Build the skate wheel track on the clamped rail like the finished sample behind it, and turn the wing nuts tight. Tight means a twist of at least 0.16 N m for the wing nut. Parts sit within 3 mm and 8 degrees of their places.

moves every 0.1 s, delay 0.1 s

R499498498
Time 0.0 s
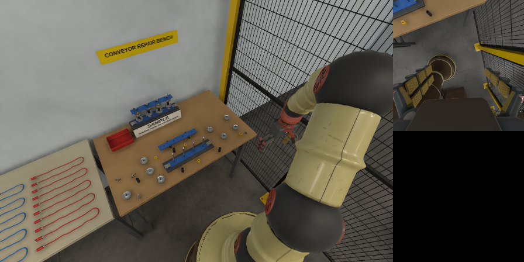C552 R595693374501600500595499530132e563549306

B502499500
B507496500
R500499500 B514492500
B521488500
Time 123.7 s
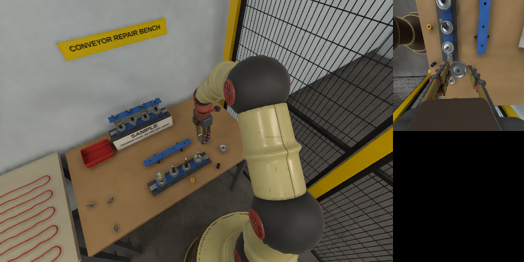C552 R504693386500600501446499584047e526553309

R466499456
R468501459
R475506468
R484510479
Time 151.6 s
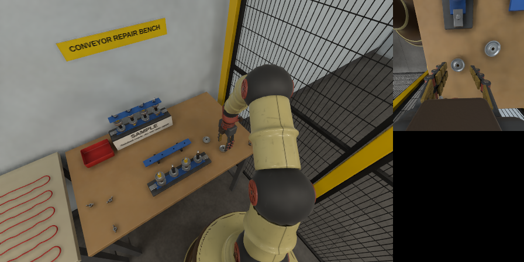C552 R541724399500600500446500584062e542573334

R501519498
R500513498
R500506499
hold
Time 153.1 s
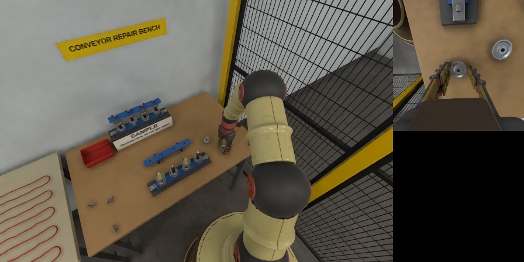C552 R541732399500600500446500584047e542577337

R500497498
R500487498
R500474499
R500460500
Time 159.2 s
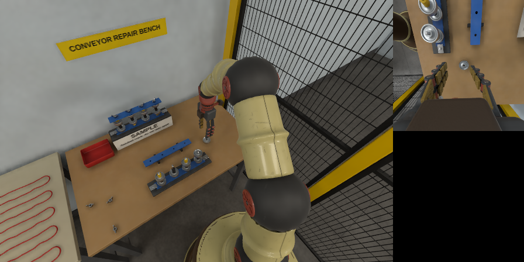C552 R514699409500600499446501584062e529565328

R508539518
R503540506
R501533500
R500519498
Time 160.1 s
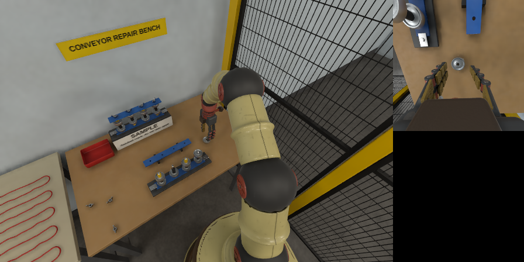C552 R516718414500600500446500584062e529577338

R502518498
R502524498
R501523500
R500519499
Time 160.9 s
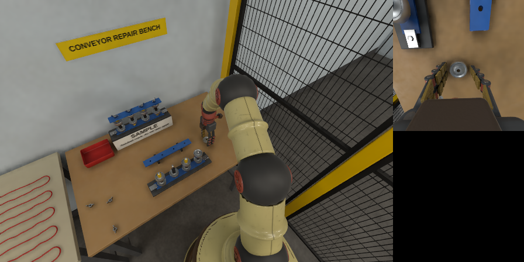C552 R517732414500600500446500584062e528585343

hold
R500499499500500500475
hold
hold
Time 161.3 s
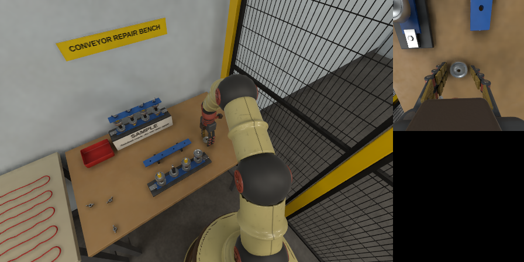C552 R517732414500600500446500584062e528585343

hold
hold
hold
hold
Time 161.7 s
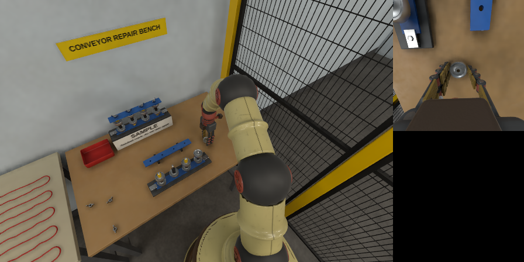C552 R517732414500600500446500584047e528585343

hold
R500496500
R500486500
R500472499
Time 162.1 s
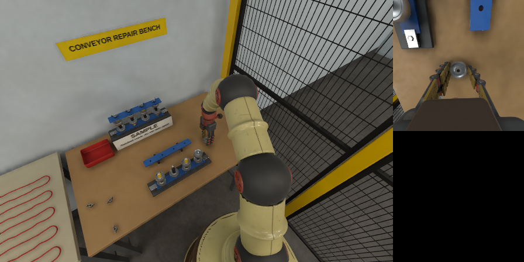C552 R517730414500600500446500584047e528584342

R501458499
R501450498
R500447499
R498448498
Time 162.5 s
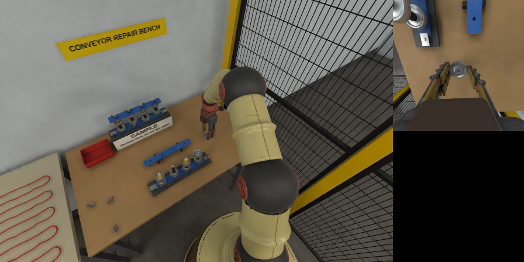C552 R517711414500600501446499584047e530572335

R493453490
R486460481
R477473470
R471485462
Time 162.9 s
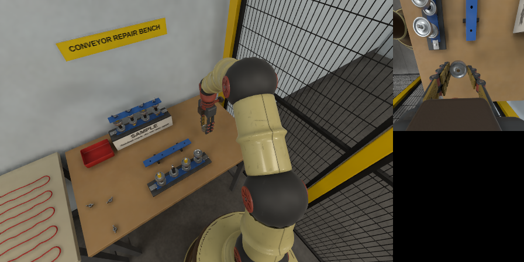C552 R513695409500600501446499584047e529564326

R469494458
R469497459
R470499458
R470499458
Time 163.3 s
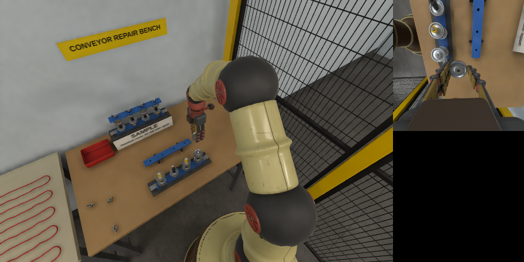C552 R498693389501600501446500584047e523556313

R470498459
R470498459
R470499459
R470499459
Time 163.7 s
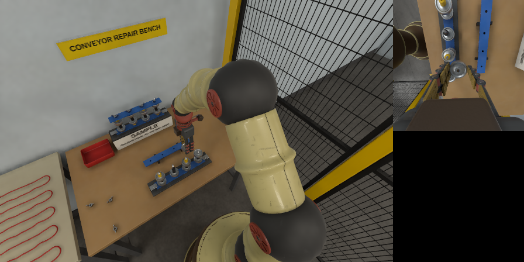C552 R486693374501600501446500584047e520553306

R471499460
R474501462
R481505472
R488509482
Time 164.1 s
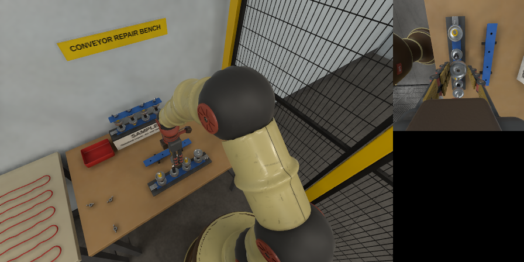C552 R473695357501600501446500584047e515550297

R494507492
hold
hold
hold
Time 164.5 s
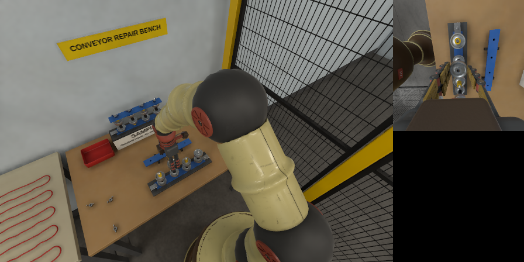C552 R471697355500600500446500584047e514551297

hold
hold
hold
R502499501
hold
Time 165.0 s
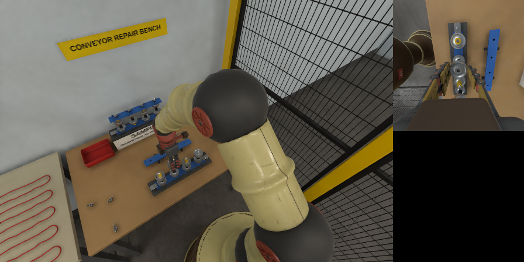C552 R471697355500600500446500584047e514551297

R501501500
R501503499
R501505499
hold
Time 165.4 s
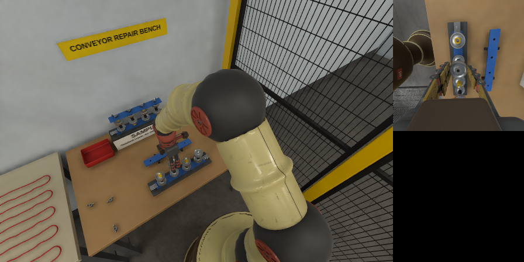C552 R471699356500600500446500584047e513552298

hold
R502498499
hold
hold
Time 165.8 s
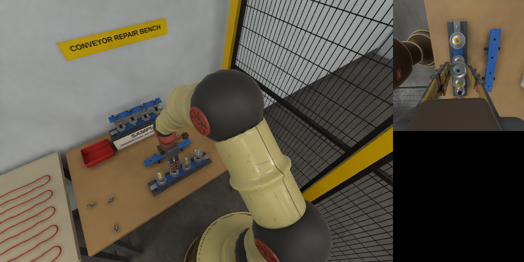C552 R471699355500600500446500584047e513552298

hold
R501508499
R501517499
R501519499
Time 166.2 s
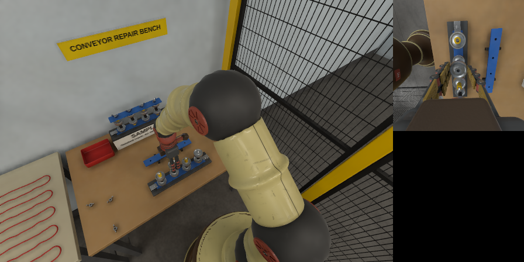C552 R471703356500600500446500584047e511554300

R501515499
R501507499
R502501499
hold
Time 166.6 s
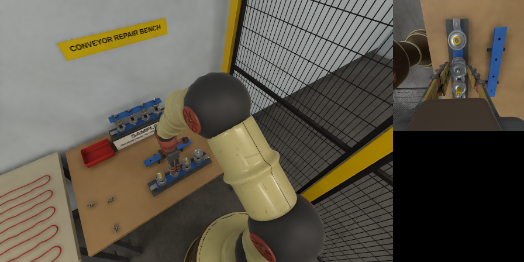C552 R471707356500600500446500584047e510556302

hold
R502500499500500500515
R502500499500500500513
hold
hold
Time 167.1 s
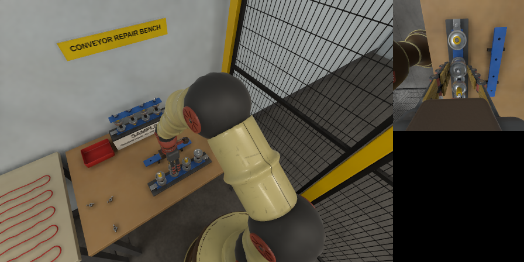C552 R471708356500600500446500584049e510556303

hold
R501498499
R501491499
R501478499
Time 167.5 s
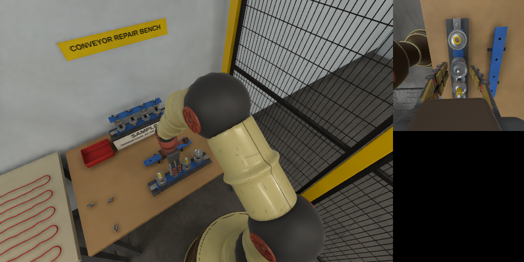C552 R471708355500600500446500584060e510556303

R498469509
R492471525
R487482540
R484494549
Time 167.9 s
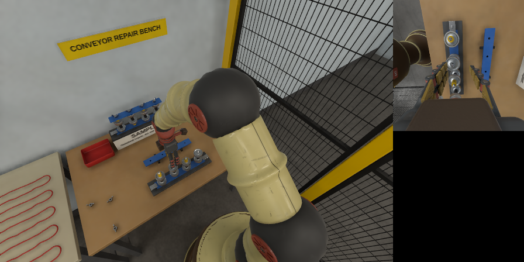C551 R468697363500600500446499584060e512553301

R483505551
R484513550
R487523542
R490532534
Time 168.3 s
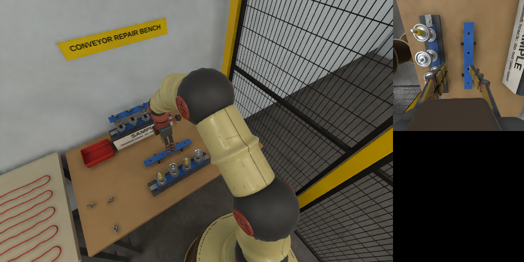C552 R462700384500600499446501584060e506562314

R494535522
R498531510
R500520502
R501508498
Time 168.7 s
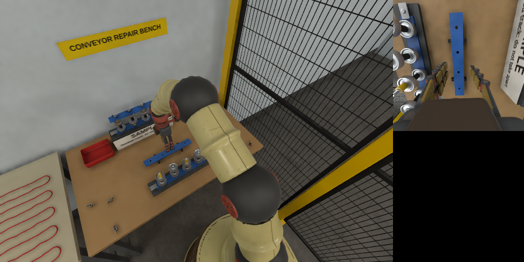C552 R459715391500600499446501584060e501575325

R501500499
hold
hold
R501508499501500500496
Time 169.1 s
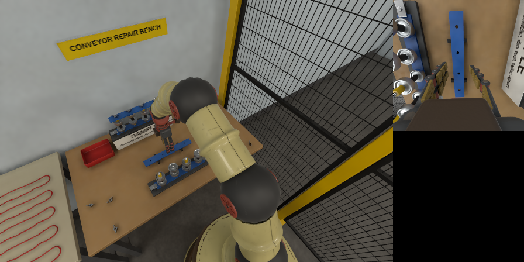C552 R459716392500600500446500584060e500575326

R501518499
R502524498
R501523499500500500506
R502519499
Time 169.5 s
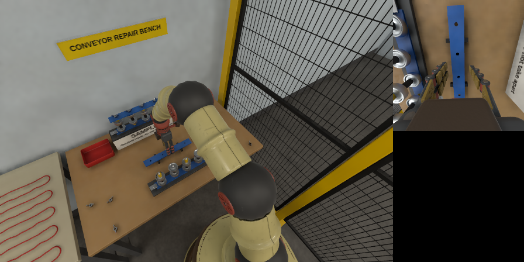C552 R459724392500600500446500584060e499579328

R502514499
R502506499
R501500499
hold
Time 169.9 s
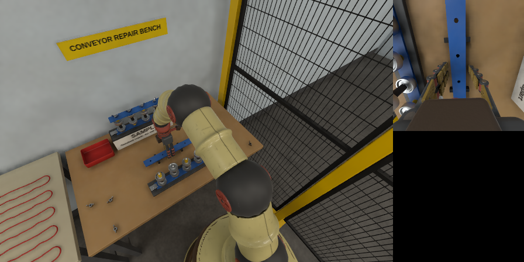C552 R459730392500600500446500584056e497583330

hold
hold
hold
R501498499500500500473
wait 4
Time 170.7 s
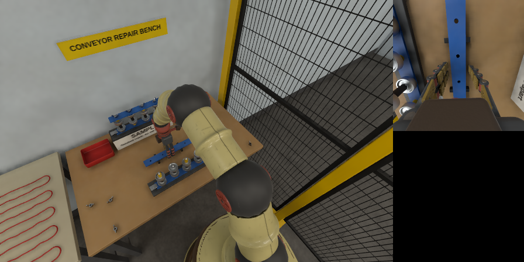C552 R459730391500600500446500584054e497583330

hold
hold
hold
hold
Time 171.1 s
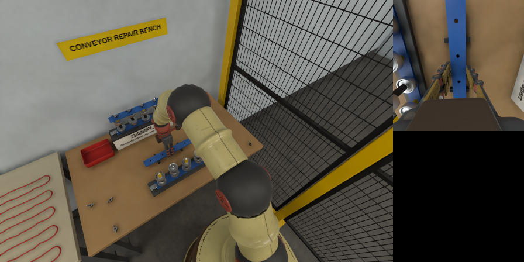C552 R459730391500600500446500584040e497583330

hold
R501492500
R501480500
R501464500
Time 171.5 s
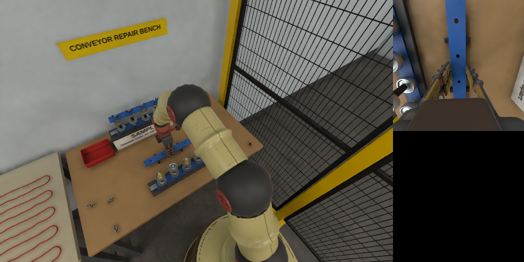C552 R459729391501600500446500584039e497583330

R501450499
R503446495
R506447491
R513455482
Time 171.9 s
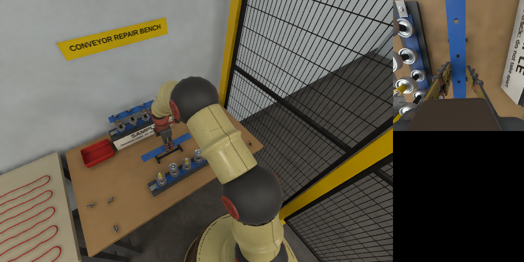C552 R460709390500600501446499584039e503568321

R520464472
R525475463
R527482458
R528489458
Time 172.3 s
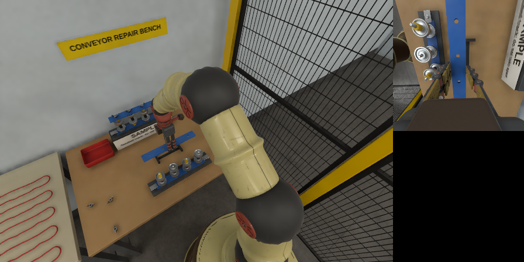C552 R467697380500600501446499584039e509559311

R528495459
R523502466
R516507476
R509507487
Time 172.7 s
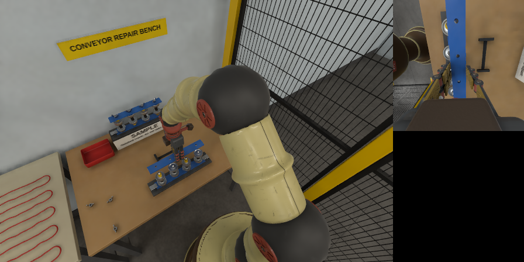C552 R477696364500600501446499584039e516552300

R504503495
hold
hold
hold
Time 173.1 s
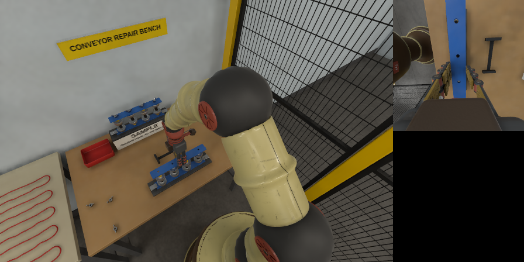C552 R479699361500600500446500584039e516552300

hold
hold
R502496499
hold
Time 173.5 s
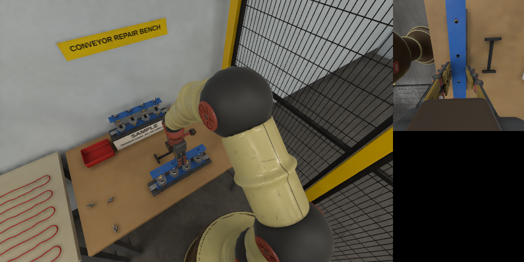C552 R479699361500600500446500584039e516552300

hold
hold
R501498499
hold
R501499499
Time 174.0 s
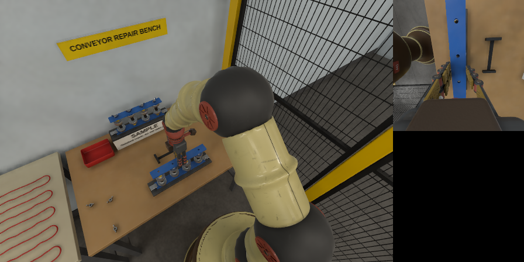C552 R479699360500600500446500584039e516552300

R501499499
R501502499
R501503499
hold
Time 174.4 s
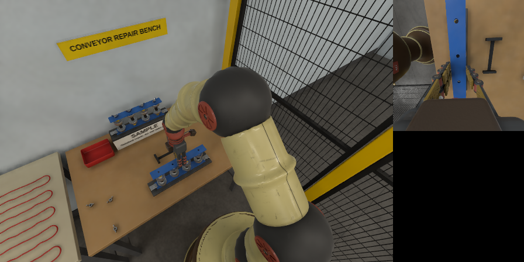C552 R479701360500600500446500584039e516553301

R501498500
hold
hold
R502503499
R502509499
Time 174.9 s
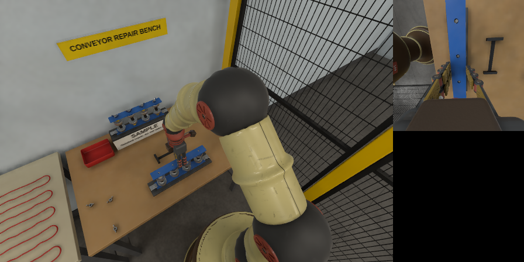C552 R479701360500600500446500584039e516553301

R501507499
hold
hold
hold
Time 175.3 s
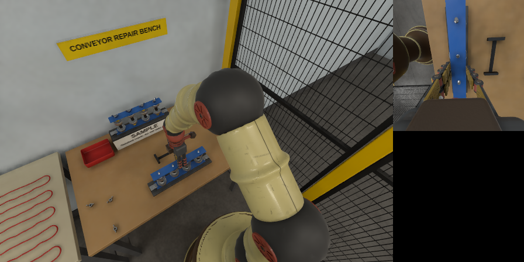C552 R479704360500600500446500584039e515554303

R502501499500500501514
R502501499500500501513
hold
hold
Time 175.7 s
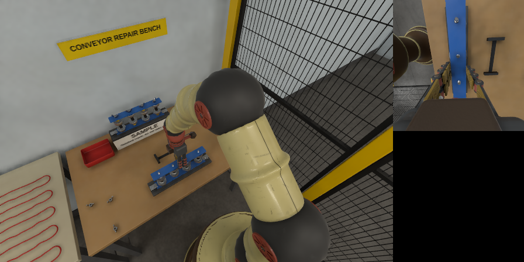C552 R479705361500600501446499584042e515554303

R501498500500500500500
R501498499
R501496499
R499484498
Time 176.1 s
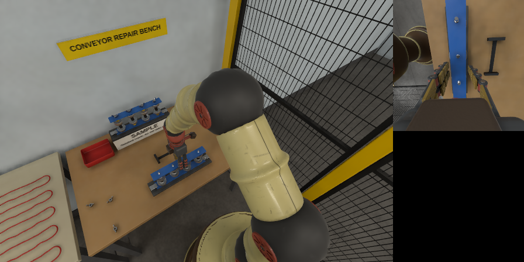C552 R479705360500600500446500584052e515555303

R494473496500499500500
R478475489500496500500
R461486482500494500500
R451495478499493500500
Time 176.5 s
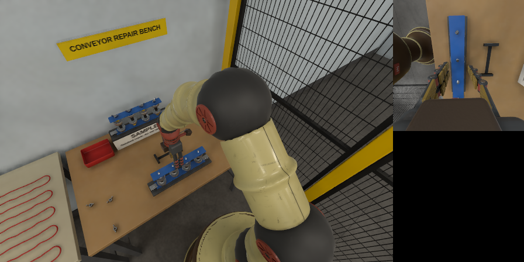C552 R472696357500600501443499582052e515551298

R449498477499493500500
R450498477500493501500
R451498477500493501500
R451499477499493501500
